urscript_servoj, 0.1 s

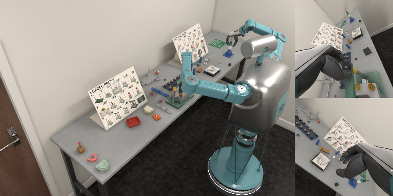R joints 128 82 -87 124 87 -87 42, 427 -353 297, 0 0 -100, 100 0 0, 28, tips 15 25 124, 23 69 125, 7 68 126. L joints 110 40 -92 97 104 -57 -8, 525 94 212, 0 0 -100, -45 89 0, 27, tips 17 -27 124, 24 -68 125, 6 -69 125. Torso joints 283. Base. Camera -358 1575 1388, 50 -57 -64, -75 -66 0
servoj([2.2316, 1.4241, -1.5135, 2.1670, 1.5137, -1.5208, 0.7402]) # right
rq_move(181) # right
set_thumb([0.015, 0.025, 0.124]) # right
set_index([0.023, 0.069, 0.125]) # right
set_middle([0.007, 0.068, 0.126]) # right
servoj([1.9217, 0.6939, -1.6098, 1.6871, 1.8176, -1.0033, -0.1319]) # left
rq_move(184) # left
set_thumb([0.017, -0.027, 0.124]) # left
set_index([0.024, -0.068, 0.125]) # left
set_middle([0.006, -0.069, 0.125]) # left
set_torso([0.283])
set_base([0.000, 0.000, 0.0000])

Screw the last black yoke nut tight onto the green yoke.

servoj([2.2308, 1.4248, -1.5141, 2.1665, 1.5134, -1.5199, 0.7392]) # right
set_thumb([0.015, 0.026, 0.124]) # right
servoj([2.0209, 0.6980, -1.7134, 1.8455, 1.5127, -0.9794, 0.5068]) # left
rq_move(177) # left
set_thumb([0.017, -0.026, 0.124]) # left
set_index([0.023, -0.070, 0.125]) # left
set_middle([0.006, -0.072, 0.125]) # left
set_base([0.000, 0.000, -0.0002])
